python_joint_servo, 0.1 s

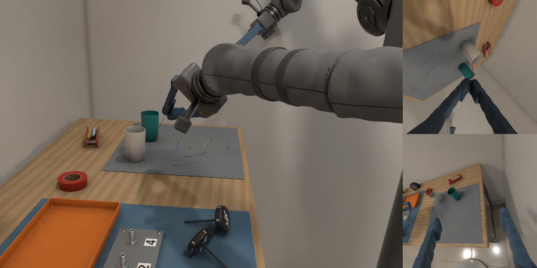R joints 156 18 113 136 74 71 -152, 349 -521 237, 74 7 -67, -16 -95 -27, 124. L joints 80 16 -93 87 -105 30 115, 595 -188 158, 26 -80 -53, 68 -24 70, 0. Camera 734 589 403, -25 -90 -35, -97 25 5
right.servo_j([2.716, 0.315, 1.965, 2.368, 1.297, 1.237, -2.653])
right.gripper.move(0.124)
left.servo_j([1.399, 0.287, -1.620, 1.517, -1.835, 0.530, 2.006])
left.gripper.move(0.000)

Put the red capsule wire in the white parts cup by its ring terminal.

right.servo_j([2.717, 0.316, 1.964, 2.367, 1.295, 1.238, -2.653])
left.servo_j([1.363, 0.190, -1.558, 1.381, -1.825, 0.529, 2.145])
